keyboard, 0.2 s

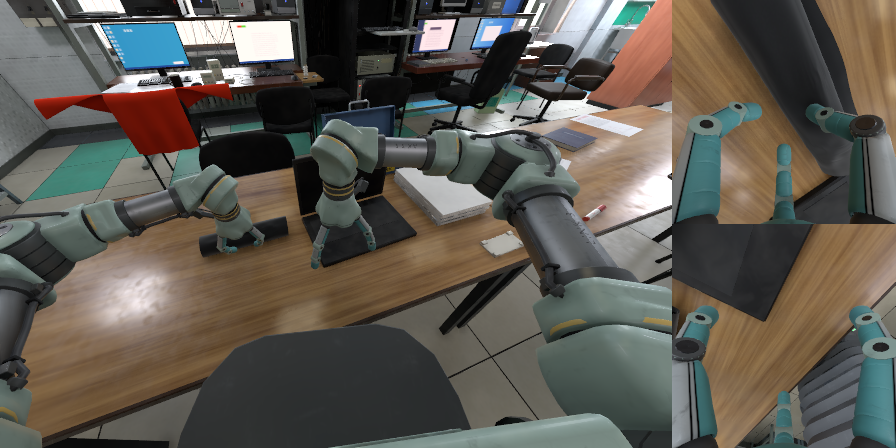R 5 415 352, 0 100 0, 36 0 -93, 142, tips 0 -82 146, 71 41 147, -71 41 147. L -271 503 431, -9 97 24, -35 -26 90, 56, tips 0 35 146, 32 -18 147, -31 -18 147. Base. Head -6 45. Camera 1303, 0 71 70, 100 0 0

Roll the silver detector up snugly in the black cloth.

L> a9 r1 w23
